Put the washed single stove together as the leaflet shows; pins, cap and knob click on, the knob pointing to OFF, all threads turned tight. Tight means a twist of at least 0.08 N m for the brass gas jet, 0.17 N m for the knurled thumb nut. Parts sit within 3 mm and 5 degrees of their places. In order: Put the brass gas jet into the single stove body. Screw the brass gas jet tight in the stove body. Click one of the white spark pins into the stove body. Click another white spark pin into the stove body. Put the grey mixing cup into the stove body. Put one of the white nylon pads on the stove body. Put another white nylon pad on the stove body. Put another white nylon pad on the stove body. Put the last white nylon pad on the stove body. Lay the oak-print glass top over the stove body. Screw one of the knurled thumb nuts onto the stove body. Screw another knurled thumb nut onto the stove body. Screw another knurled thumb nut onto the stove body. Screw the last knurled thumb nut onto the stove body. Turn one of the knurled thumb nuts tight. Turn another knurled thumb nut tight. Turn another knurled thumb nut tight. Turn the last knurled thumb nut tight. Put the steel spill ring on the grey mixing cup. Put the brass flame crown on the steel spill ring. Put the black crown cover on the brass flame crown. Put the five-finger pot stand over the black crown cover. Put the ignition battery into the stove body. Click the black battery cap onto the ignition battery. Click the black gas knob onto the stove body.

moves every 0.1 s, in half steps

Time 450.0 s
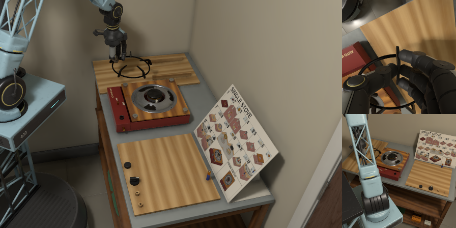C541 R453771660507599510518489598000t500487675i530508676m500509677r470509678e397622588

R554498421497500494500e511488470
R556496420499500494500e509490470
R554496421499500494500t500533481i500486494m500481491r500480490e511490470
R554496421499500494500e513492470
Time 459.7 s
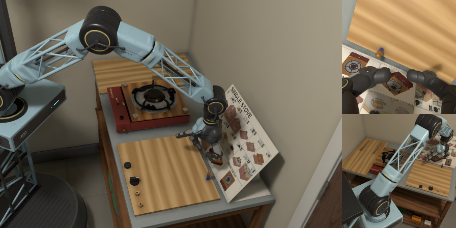C541 R556783516499600502434498575025t500475658i530625657m500523660r470619662e457652517

R530514457498490500500
R524516462498490500500
R520518471498492498500
R515518479498494498500
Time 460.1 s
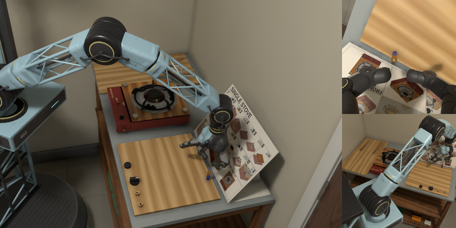C541 R561787508499600500429499571025t500475658i530624657m500523660r470619662e461658512

R510520488
R505520493
R501510496
hold
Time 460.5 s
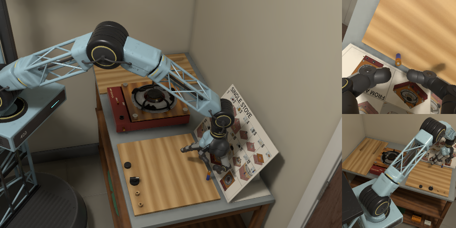C541 R562790507499600500429499570025t500475658i530625657m500523660r470619662e463661511

R500500500
hold
R500502500
R500514500
R500530498
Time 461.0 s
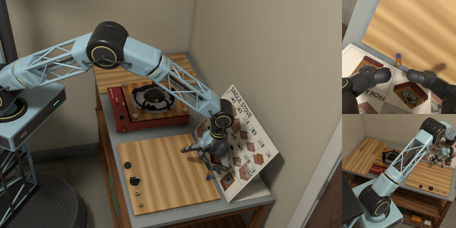C541 R562791507499600500429500570025t500475658i530625657m500523660r470619662e463662511

R500540498
R498540498
R498532500500498498500
R500526500
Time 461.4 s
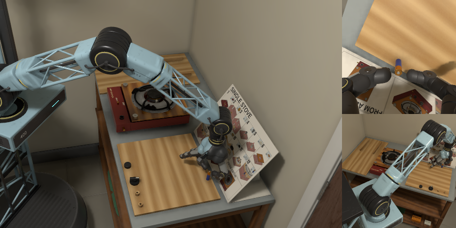C541 R562799506500600500428500570025t500475658i530625657m500523660r470619662e466666511

R500514500
hold
hold
Rt500502500m500498500
Rt500505500m500495500
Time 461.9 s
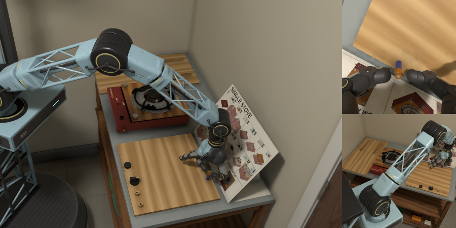C541 R562801506500600500428500570025t500475658i530625657m500523660r470619662e466667511

hold
Rt500504500m500495500
Rt500503500m500495500
Rt500503500m500495500
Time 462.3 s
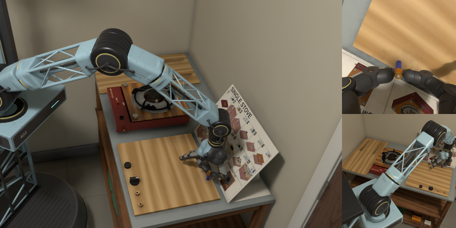C541 R562801506500600500428500570014t500480658i530625657m500517660r470619662e466667511

Rt500503500m500495500
Rt500499500m500499500
Rt500501499i500497503m500497498r500504497
Ri500493506r500501500
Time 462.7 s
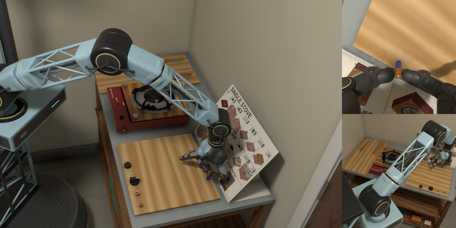C541 R562801507500600500428500570011t500480658i530623658m500515660r470620661e466667511

R500498500t500503499i500493506m500496498r500498502
R500488500i500492506r500495504e499494506
R500476500i500492506r500495504e495486507
R500466500i500492506e490482504
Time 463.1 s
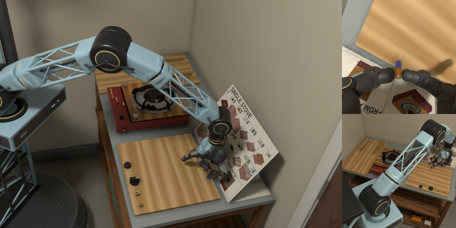C541 R562798507500600500428500569010t500481658i530614666m500514660r470616665e466665511

R498464498i500492505m500496498r500497502e488482502
R498476500e492488501
R500490500e498496500
Ri500498501r500497502
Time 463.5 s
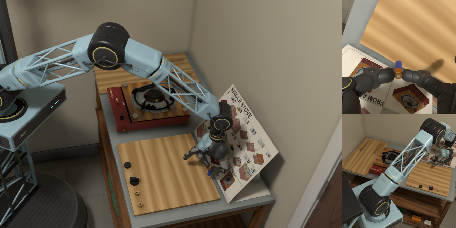C541 R562794506500600500428500570010t500481658i530607670m500514660r470613666e464663512

hold
R496498501r500496502
R482488501
R462478502r500497502
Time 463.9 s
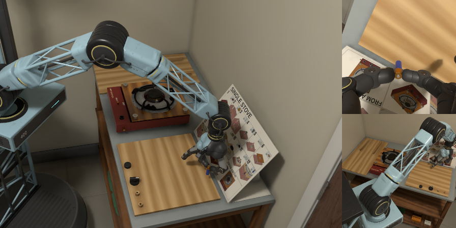C541 R559792507500600500428500570010t500481658i530606671m500514660r470609669e463661512

R433480513r500496502
R409490528500498500500
R400494546500496502500
R402494560502494502500e452438528
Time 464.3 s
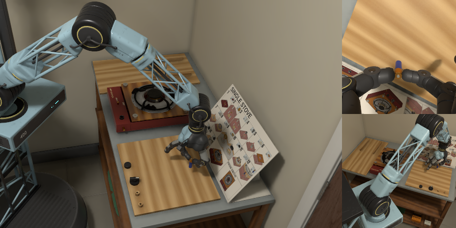C541 R540790514501600500427500568010t500481658i530606671m500514660r470605671e453647513

R405494567502494502500
R406492569500494502500
R408492569500494502500
R408492571500492502500
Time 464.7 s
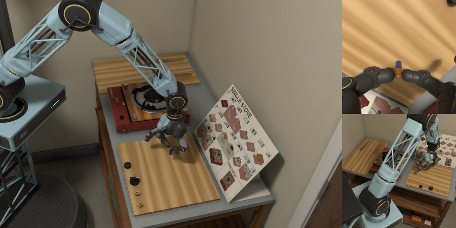C541 R519788529501600500424500565010t500481658i530606671m500514660r470605671e442635521

R408492569500492502500
R408492569502494502500
R410494569502494502500e455464537
R410494571500494502500e456466541
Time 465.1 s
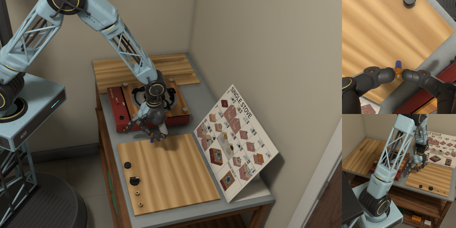C541 R499787544501600501420500561010t500481658i530606671m500514660r470605671e432626528

R411492575500494502500e455468537
R410492573500492502500e457470535
R413492576502492502500e457474535
R417492580502492502500
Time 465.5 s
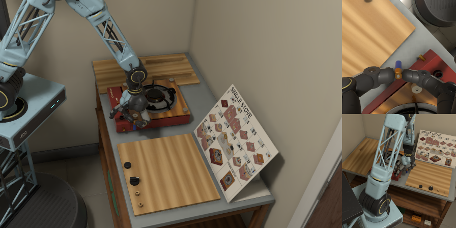C541 R480785561501600501417500556010t500481658i530606671m500514660r470605671e422619537

R426492582500492500500
R436492581500494500500
R452494570502494502500
R466496552
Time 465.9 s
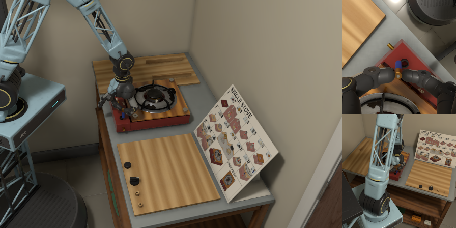C541 R467784577501600501415500552010t500481658i530606671m500514660r470605671e414616545

R484496529500498502500
R496498511
hold
hold
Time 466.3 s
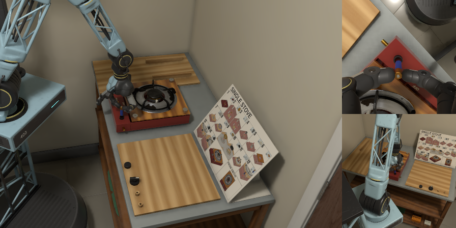C541 R466784579500600501414500552010t500481658i530606671m500514660r470605671e414616546

R500500500502500500500
hold
R502508498
R499522496500498500500
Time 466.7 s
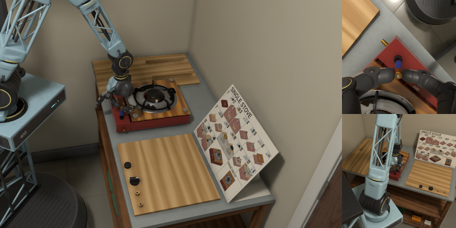C541 R466785579501600502414500551010t500481658i530606671m500514660r470605671e414616546

R499534496
R500540498
R500536500500500498500
R500530500
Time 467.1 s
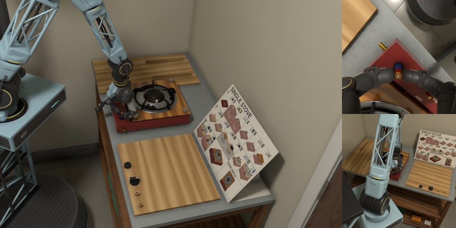C541 R466793579501600502414500551010t500481658i530606671m500514660r470605671e421620549

R498520498
hold
hold
R500498500
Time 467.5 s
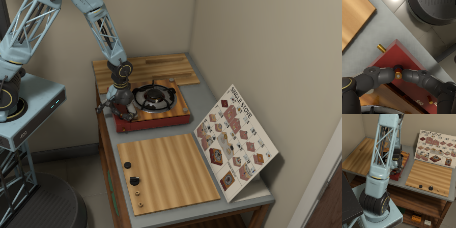C541 R465795579501600502414500551010t500481658i530606671m500514660r470605671e423621550

hold
hold
Rm500497499
Rt500501500m500499500
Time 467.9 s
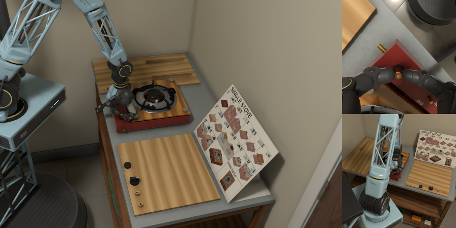C541 R466795579501600502414500551010t500481658i530606671m500515660r470605671e423621550

Rt500499500m500501500
hold
Rt500498500
Rm500501500
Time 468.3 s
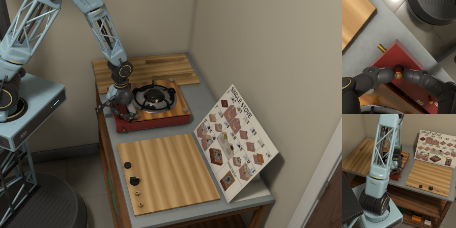C541 R466795579501600502414500551013t500479658i530606671m500516660r470605671e423621550

Rt500497500m500503500
Ri500502499r500502499
Rt500499500i500510493m500503500r500511493
Ri500513491r500513491
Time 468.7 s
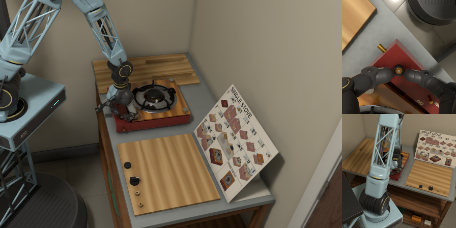C541 R466795579501600502414500551018t500477658i530611667m500519660r470611667e423621550

R500496498t500501500i500513491r500513491
R499476492500506500500i500509493r500510493
R495460479500516500500t500499500i500506495m500501500r500507495
R491472443500542500500t500496500m500505500r500504497
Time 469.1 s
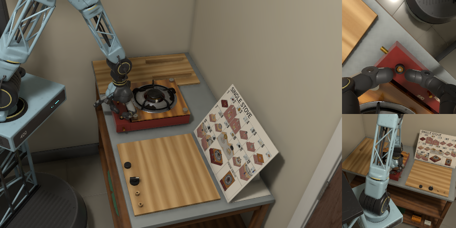C541 R465789575502600501419500559019t500478658i530623658m500520661r470624658e418618548

R489494407500570502500t500492500m500508500
R493506392500582502500t500491500i500501499m500509499e489492481
R499508389500584502500i500501499r500501499
R507508392498584502500m500504500
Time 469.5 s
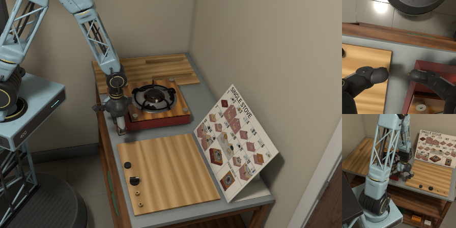C541 R464790552501600501469499595036t500469658i530624657m500529660r470623658e416616542

R519508390498584502500
R530508394498582500500r500502498
R541508398498578500500
R548512405498572502500
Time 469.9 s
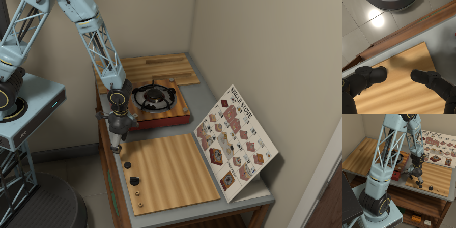C541 R472792529500600501530499596039t500468658i530624657m500530660r470623659e420618536

R550518417500564502500e545528489
R535530442500546500500e545530493
R519536469498526498500e541526493
R508524487498510498500
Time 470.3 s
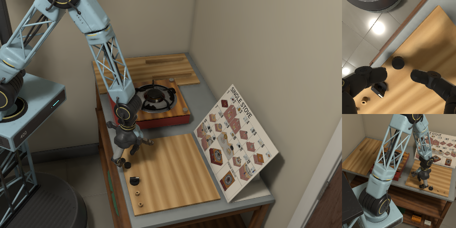C541 R478799518500600501557500582039t500468658i530624657m500530660r470623659e430624533

hold
hold
hold
R500524502
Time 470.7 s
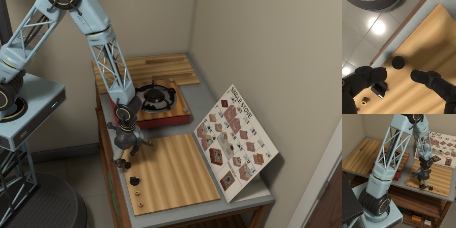C541 R478799518500600501557499582039t500468658i530625657m500530660r470623659e431625532

R500546502498500500500
R500550502
R500538502
R498522500
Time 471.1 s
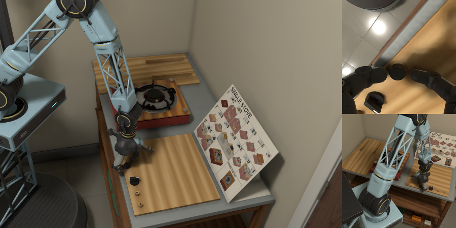C541 R478809518500600500557501582039t500468658i530625657m500530660r470623659e439631531

hold
hold
Rt500503500m500498500r500502498
Rt500506500m500495500
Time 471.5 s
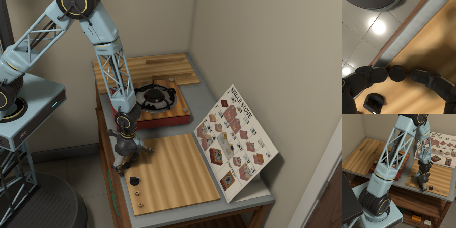C541 R478809518500600500557500582037t500469658i530625657m500529660r470622659e440632531

Rm500495500
Rm500495500
Rt500503500m500495500
Rm500495500
Rt500498500m500499500
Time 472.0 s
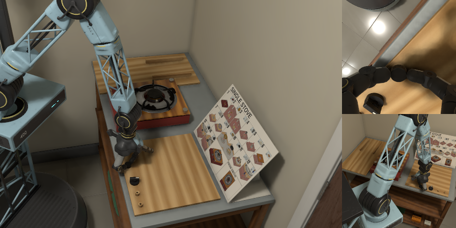C541 R478809518500600500557500582026t500474658i530625657m500523661r470622659e440632531

Rt500500499i500498502m500497498r500501499
Rt500502498i500493506m500495497r500497502
Ri500493506r500493506
Rt500504498i500492506m500495498r500492506
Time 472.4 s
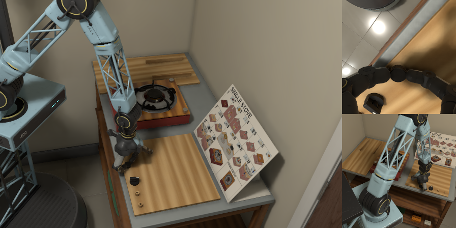C541 R478809519500600500557500582025t500473657i530619661m500522659r470618663e440632531

Rt500504499i500492506r500493506
R500496498i500492506r500492505
R500486498i500492505r500493505
R500476500i500492505m500494498r500495504
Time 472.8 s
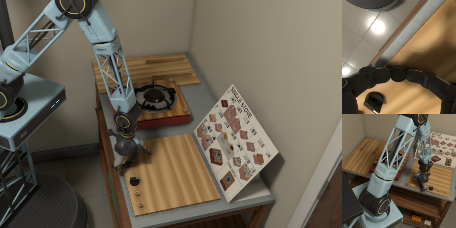C541 R478808518500600500557500582025t500474657i530611667m500522659r470609669e438630530

R500470502i500492505
R500468500i500492505r500501499
R500480500i500492505
R500492500i500492504r500499501
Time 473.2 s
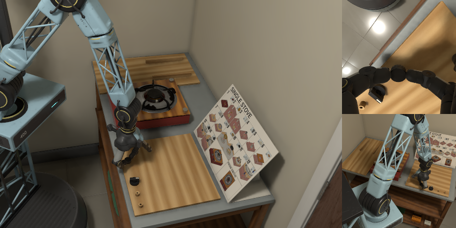C541 R478802518500600500557500582024t500474657i530602673m500522660r470607670e433627532

Rr500496502
hold
R498498502500502500500i500497501r500498501
R492490513500510500500r500497502
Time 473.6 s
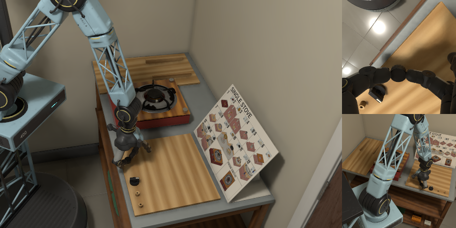C541 R478802519500600500558500582024t500474657i530596676m500522660r470604672e433627533

R482480527500522500500
R469478549500540500500
R460484567500554500500r500500499
R461488573500558500500e467486576
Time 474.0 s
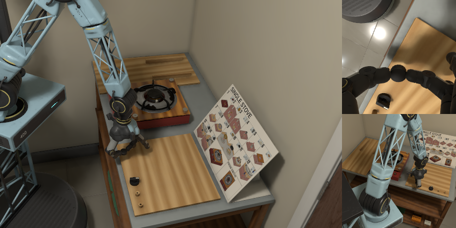C541 R472798529500600500578500562024t500474657i530594676m500522660r470601674e427623542

R466490570500556500500r500500499e469490574
R471492571500556502500r500496502
R479492570500554502500r500494503
R485490569500554502500
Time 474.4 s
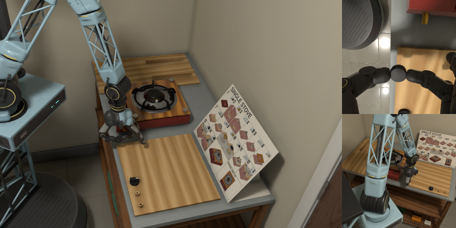C541 R466796544500600500597500524024t500474657i530594676m500522660r470598675e420621558

R489490569500554500500
R494492568500552500500
R496492567500552500500
R499492569502554500500
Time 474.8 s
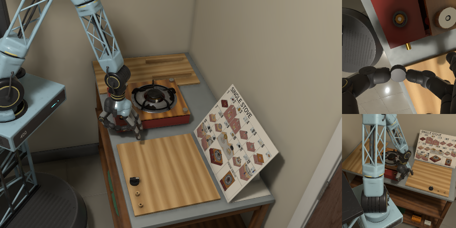C541 R464794559499600499599501483024t500474657i530594676m500522660r470596676e413621571

R503492572502556500500
R508492574500556500500e467514572
R509492567500550500500e466516568
R507492558500542500500e472514551
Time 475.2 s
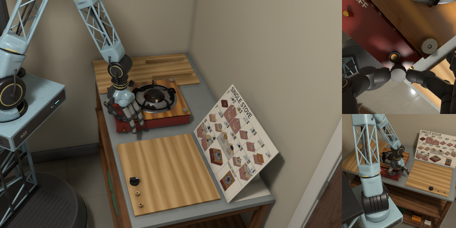C541 R465792575499600500584500445024t500474657i530594676m500522660r470596676e406624585

R505496534500528500500
hold
hold
hold
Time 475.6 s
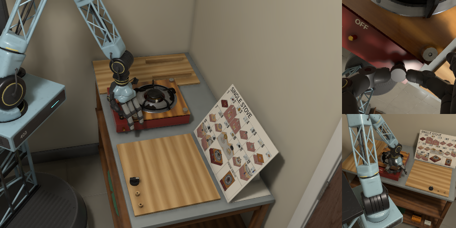C541 R466791579499600499576500435024t500474657i530594676m500522660r470596676e404625589

R502510500502500498500
R504520497502502498500
R504524497
R500520500
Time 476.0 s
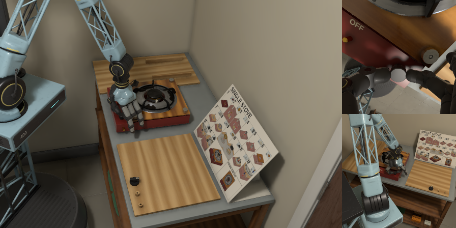C541 R466795579500600500576500435024t500474657i530594676m500522660r470596676e407627589

R500510500
hold
R500500500
hold
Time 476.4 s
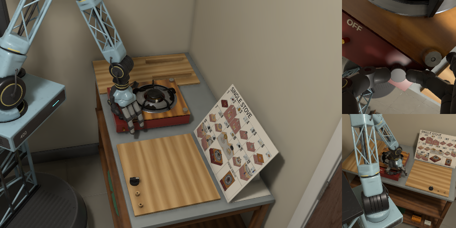C541 R466796579500600500576500435024t500474657i530594676m500522660r470596676e408627590

Rt500502499m500496499r500499500
Rt500501500m500499500
Rt500499500m500500499r500501500
Rm500501500r500501500
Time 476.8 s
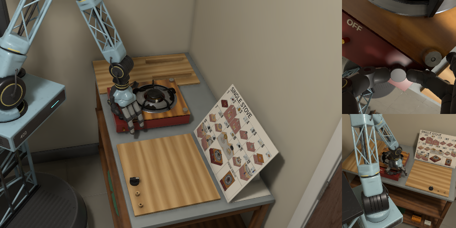C541 R466796579500600500576500435026t500473658i530594676m500523660r470596676e408627590

Rt500499500
Rt500499500m500501500
Rt500496500m500503500
Rt500496500m500504500
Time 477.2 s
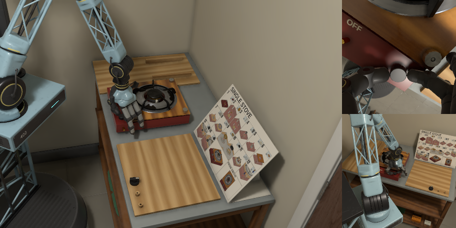C541 R466796579500600500576500435030t500471658i530594676m500525660r470596676e409627590

Ri500504498r500503498
Rt500499500i500516492r500516491
R500496498t500501500i500520489r500520488
R500482498i500519488r500516490
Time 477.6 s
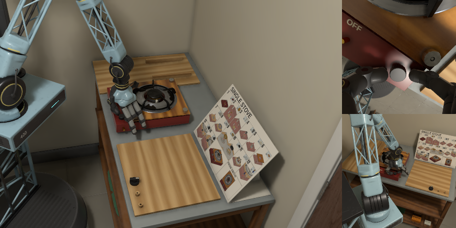C541 R467796578500600500576500434034t500470657i530611668m500527660r470612667e408627589

R498468500i500514489r500514490
R498476500i500511492r500510492
R500492500i500507494r500507494
hold
